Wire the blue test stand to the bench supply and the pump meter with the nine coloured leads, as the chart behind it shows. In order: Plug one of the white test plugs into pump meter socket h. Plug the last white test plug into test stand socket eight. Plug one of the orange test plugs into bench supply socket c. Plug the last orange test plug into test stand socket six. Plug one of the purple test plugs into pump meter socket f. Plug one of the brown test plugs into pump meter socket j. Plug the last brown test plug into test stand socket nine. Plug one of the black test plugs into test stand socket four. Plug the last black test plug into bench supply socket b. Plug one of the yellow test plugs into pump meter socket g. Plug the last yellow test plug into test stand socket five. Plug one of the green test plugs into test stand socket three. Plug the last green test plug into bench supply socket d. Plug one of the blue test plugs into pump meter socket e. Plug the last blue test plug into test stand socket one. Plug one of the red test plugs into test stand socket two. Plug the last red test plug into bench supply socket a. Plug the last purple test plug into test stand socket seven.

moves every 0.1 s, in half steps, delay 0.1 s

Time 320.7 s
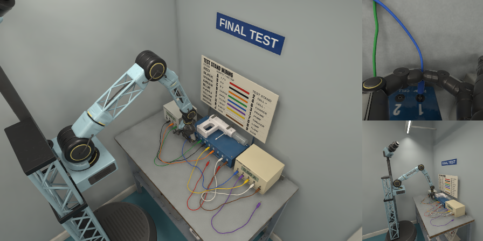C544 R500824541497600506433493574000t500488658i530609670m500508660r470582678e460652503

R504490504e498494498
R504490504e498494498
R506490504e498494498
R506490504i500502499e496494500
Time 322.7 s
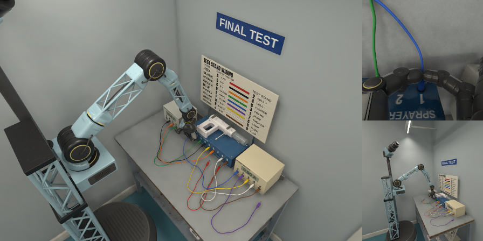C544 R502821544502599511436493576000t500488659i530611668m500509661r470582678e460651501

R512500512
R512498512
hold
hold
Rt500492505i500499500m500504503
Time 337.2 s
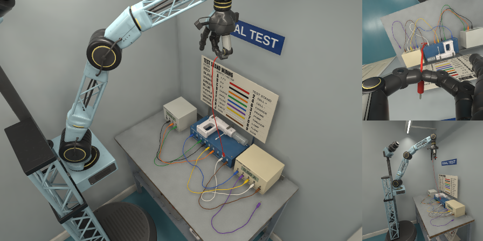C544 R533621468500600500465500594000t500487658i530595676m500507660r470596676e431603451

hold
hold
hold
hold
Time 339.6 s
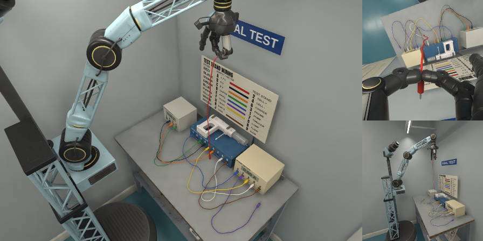C544 R533621468500600500465500594000t500487658i530595676m500507660r470596676e431603451

hold
hold
hold
hold
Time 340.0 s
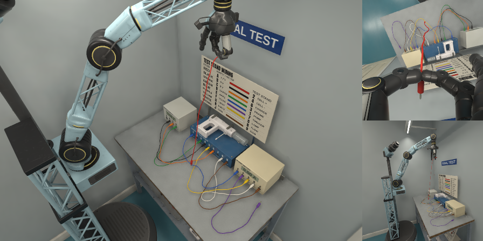C544 R533621468500600500465500594000t500487658i530595676m500507660r470596676e431603451

hold
hold
hold
hold
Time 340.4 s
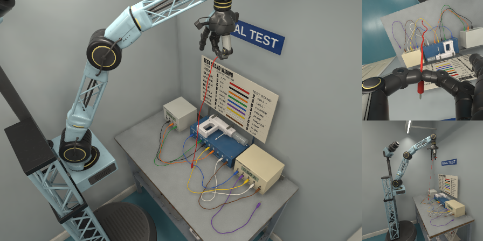C544 R533621468500600500465500594000t500487658i530595676m500507660r470596676e431603451

hold
hold
hold
hold
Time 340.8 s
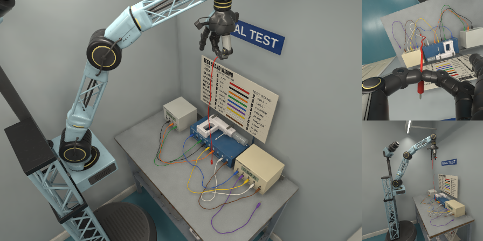C544 R533621468500600500465500594000t500487658i530595676m500507660r470596676e431603451

hold
hold
hold
hold
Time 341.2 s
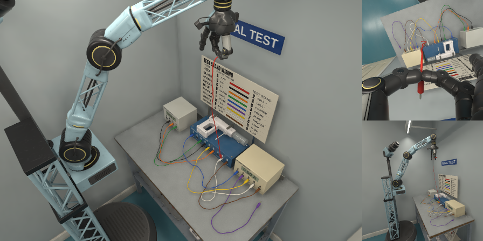C544 R533621468500600500465500594000t500487658i530595676m500507660r470596676e431603451

hold
hold
hold
hold
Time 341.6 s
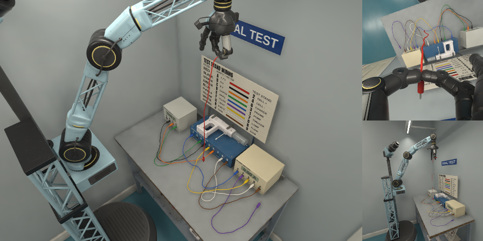C544 R533621468500600500465500594000t500487658i530595676m500507660r470596676e431603451

hold
hold
hold
hold
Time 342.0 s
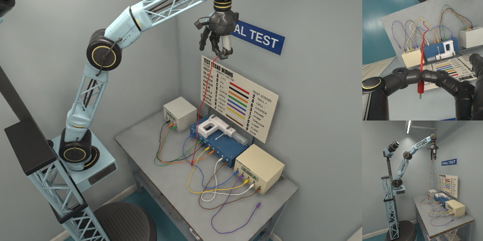C544 R533621468500600500465500594000t500487658i530595676m500507660r470596676e431603451

hold
hold
hold
hold
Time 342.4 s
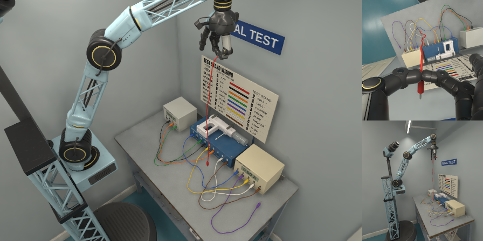C544 R533621468500600500465500594000t500487658i530595676m500507660r470596676e431603451

hold
hold
hold
hold
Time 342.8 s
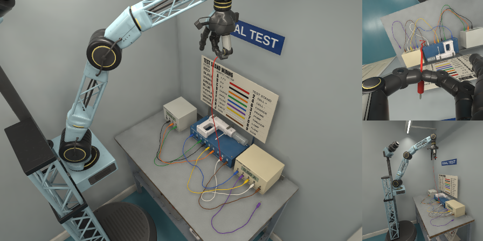C544 R533621468500600500465500594000t500487658i530595676m500507660r470596676e431603451

hold
hold
hold
hold
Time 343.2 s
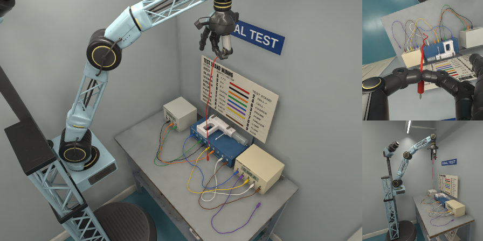C544 R533621468500600500465500594000t500487658i530595676m500507660r470596676e431603451

hold
hold
hold
hold
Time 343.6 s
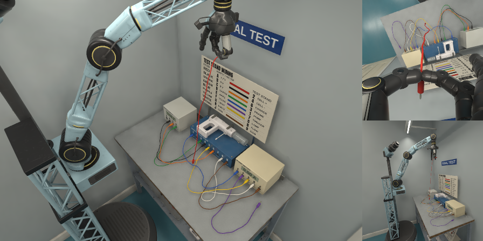C544 R533621468500600500465500594000t500487658i530595676m500507660r470596676e431603451

hold
hold
hold
hold
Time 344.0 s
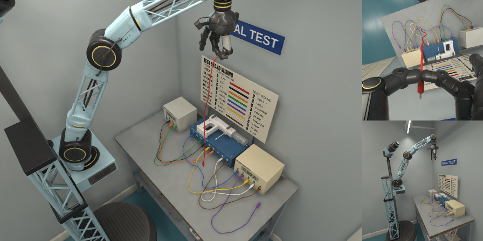C544 R533621468500600500465500594000t500487658i530595676m500507660r470596676e431603451

hold
hold
hold
hold
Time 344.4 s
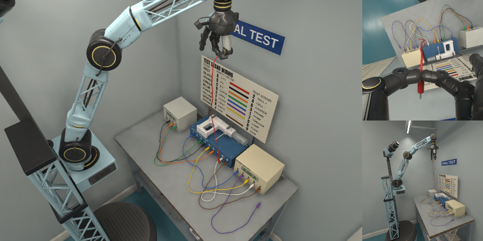C544 R533621468500600500465500594000t500487658i530595676m500507660r470596676e431603451

hold
hold
hold
hold
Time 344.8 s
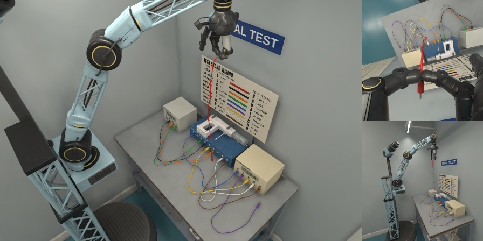C544 R533621468500600500465500594000t500487658i530595676m500507660r470596676e431603451

hold
hold
hold
hold
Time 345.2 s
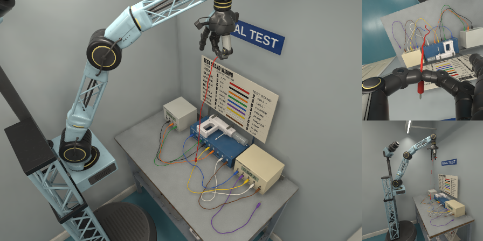C544 R533621468500600500465500594000t500487658i530595676m500507660r470596676e431603451

hold
hold
hold
hold
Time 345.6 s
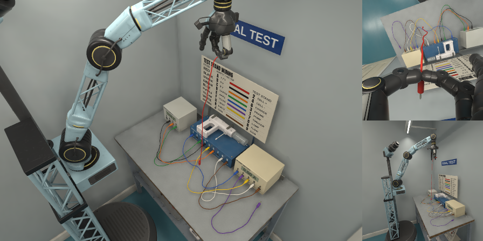C544 R533621468500600500465500594000t500487658i530595676m500507660r470596676e431603451

hold
hold
hold
hold
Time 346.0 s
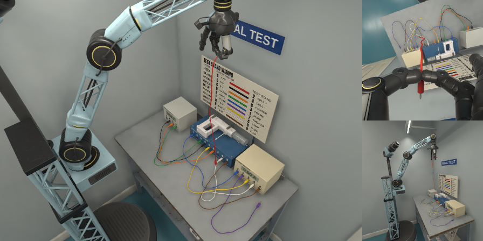C544 R533621468500600500465500594000t500487658i530595676m500507660r470596676e431603451

hold
hold
hold
hold
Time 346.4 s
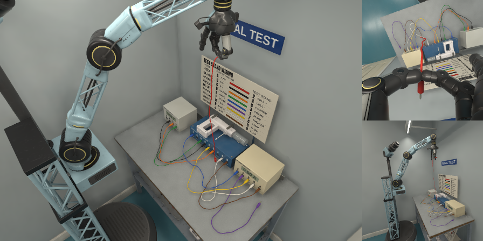C544 R533621468500600500465500594000t500487658i530595676m500507660r470596676e431603451

hold
hold
hold
hold
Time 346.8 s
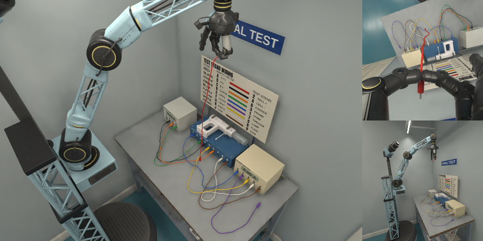C544 R533621468500600500465500594000t500487658i530595676m500507660r470596676e431603451

hold
hold
hold
hold
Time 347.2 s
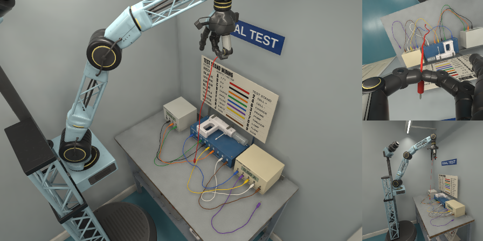C544 R533621468500600500465500594000t500487658i530595676m500507660r470596676e431603451

hold
hold
hold
hold
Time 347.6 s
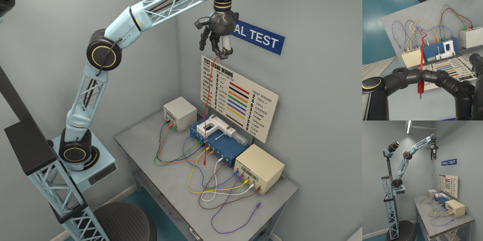C544 R533621468500600500465500594000t500487658i530595676m500507660r470596676e431603451

hold
hold
hold
hold
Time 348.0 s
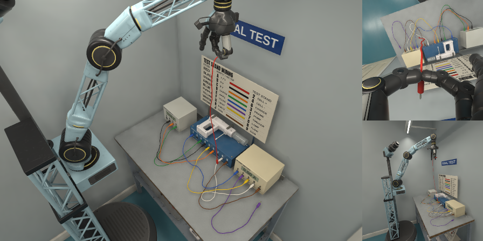C544 R533621468500600500465500594000t500487658i530595676m500507660r470596676e431603451

hold
hold
hold
hold
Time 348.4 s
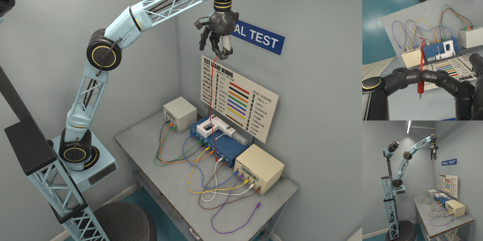C544 R533621468500600500465500594000t500487658i530595676m500507660r470596676e431603451

hold
hold
hold
hold
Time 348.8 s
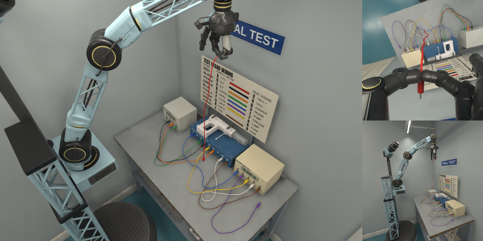C544 R533621468500600500465500594000t500487658i530595676m500507660r470596676e431603451

hold
hold
hold
hold
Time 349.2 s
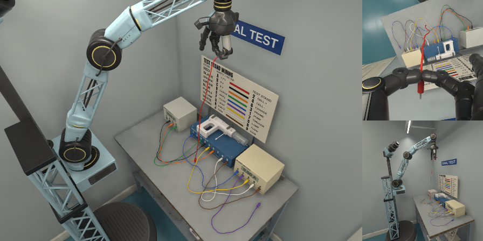C544 R533621468500600500465500594000t500487658i530595676m500507660r470596676e431603451

hold
hold
hold
hold
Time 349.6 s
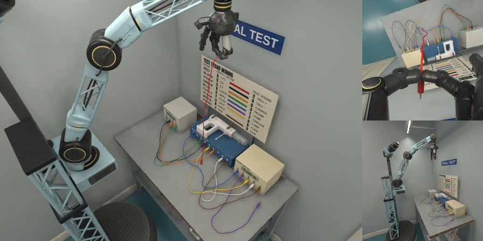C544 R533621468500600500465500594000t500487658i530595676m500507660r470596676e431603451

hold
hold
hold
hold
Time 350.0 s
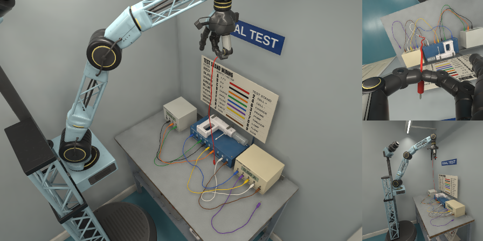C544 R533621468500600500465500594000t500487658i530595676m500507660r470596676e431603451

hold
hold
hold
hold
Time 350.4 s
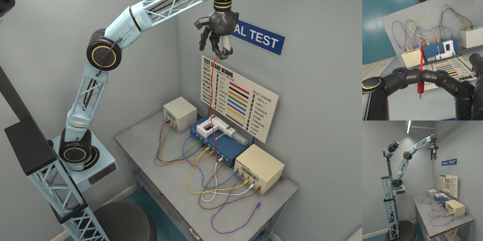C544 R533621468500600500465500594000t500487658i530595676m500507660r470596676e431603451

hold
hold
hold
hold
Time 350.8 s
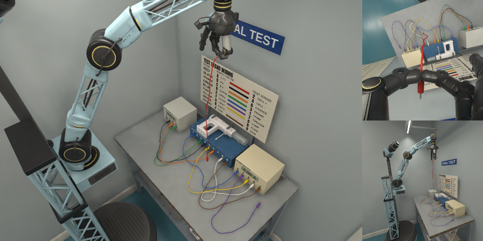C544 R533621468500600500465500594000t500487658i530595676m500507660r470596676e431603451

hold
hold
hold
hold
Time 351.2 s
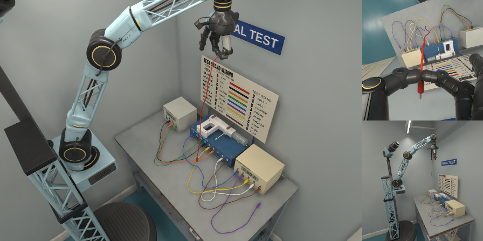C544 R533621468500600500465500594000t500487658i530595676m500507660r470596676e431603451

hold
R492500504500498500500
R484500512500496500500
R473498521500494500500
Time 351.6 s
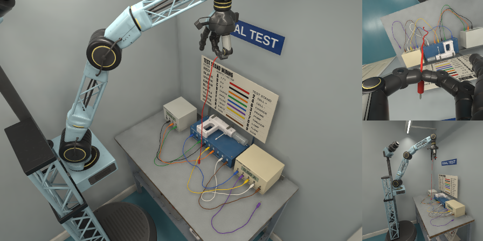C544 R533622468500600500464500593000t500487658i530595676m500507660r470596676e430603451

R463498529500492500500
R455502535500490500500
R445502542500490500500
R436502550500488500500
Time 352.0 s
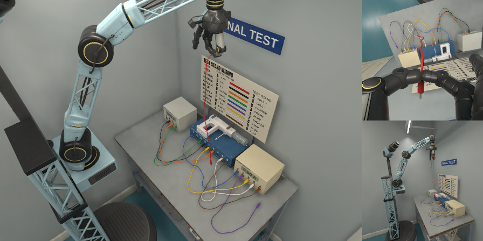C544 R526622474500600499459501591000t500487658i530595676m500507660r470596676e422599451

R428504556500486500500
R418506565502482500500
R410506573502482500500
R398508579502480500500
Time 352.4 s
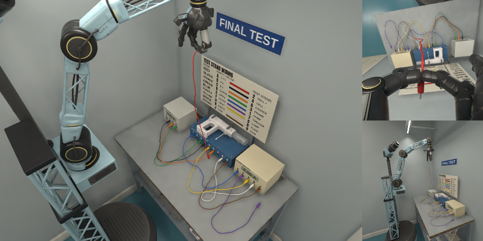C544 R512623485501600500450501587000t500487658i530595676m500507660r470596676e408594451

R391510587500478502500
R381512596500474502500
R375512602500474502500
R369514604502474502500
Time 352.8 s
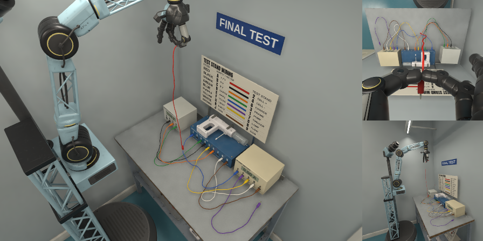C544 R489625503501600499437501578000t500487658i530595676m500507660r470596676e392590449

R369516602502472502500
R377518598502474502500
R385520592500476502500
R397524583500478502500
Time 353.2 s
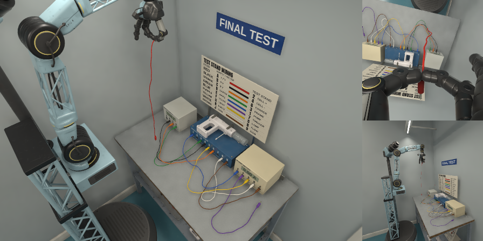C544 R463629524501600500424501564000t500487658i530595676m500507660r470596676e381588446

R404526577502480502500
R416526569502482502500
R424528560502484502500
R434532554502486502500
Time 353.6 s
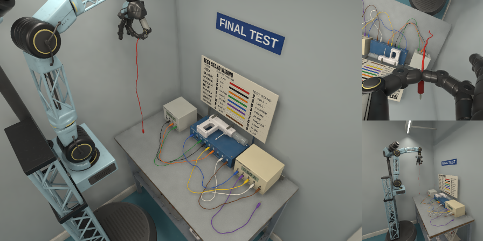C544 R442634540501600499415501553000t500487658i530595676m500507660r470596676e378588447

R441536546502488502500
R451536538502490500500
R461538531500492500500
R471540523500494500500
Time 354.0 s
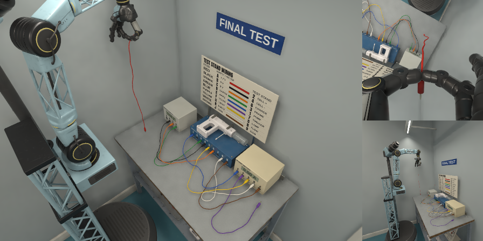C544 R430641549500600500411501545000t500487658i530595676m500507660r470596676e377588448

R481540517502496502500
R490526508502498502500
hold
R500500500
